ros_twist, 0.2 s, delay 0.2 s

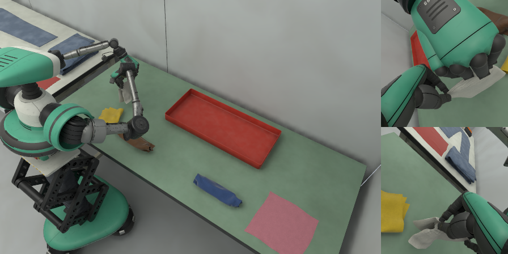R 502 9 163, 13 1 -99, 5 100 2, 0, tips 14 38 125, 17 51 126, 6 45 63, -10 43 56, -22 42 51. L 602 8 161, 12 3 -99, 3 100 3, 0, tips 15 -41 125, 16 -55 126, 6 -45 63, -10 -43 56, -22 -42 51. Base. Camera -315 -1026 1274, 55 36 -76, 58 -82 3

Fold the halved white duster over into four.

right_twist: {linear: {x: 0.011, y: 0.016, z: -0.025}, angular: {x: -0.24, y: 0.01, z: 0.01}}
right_gripper: {position: 0.000}
right_thumb: {thumb_x: 0.000, thumb_y: 0.000, thumb_z: 0.000}
right_index: {index_x: 0.000, index_y: 0.000, index_z: 0.000}
right_middle: {middle_x: 0.000, middle_y: 0.000, middle_z: 0.000}
right_ring: {ring_x: 0.000, ring_y: 0.000, ring_z: 0.000}
right_little: {little_x: 0.000, little_y: 0.000, little_z: 0.000}
left_twist: {linear: {x: 0.016, y: 0.015, z: -0.024}, angular: {x: -0.24, y: 0.01, z: 0.00}}
left_gripper: {position: 0.000}
left_thumb: {thumb_x: 0.000, thumb_y: 0.000, thumb_z: 0.000}
left_index: {index_x: 0.000, index_y: 0.000, index_z: 0.000}
left_middle: {middle_x: 0.000, middle_y: 0.000, middle_z: 0.000}
left_ring: {ring_x: 0.000, ring_y: 0.000, ring_z: 0.000}
left_little: {little_x: 0.000, little_y: 0.000, little_z: 0.000}
cmd_vel: {linear: {x: 0.000, y: 0.000}, angular: {z: 0.00}}
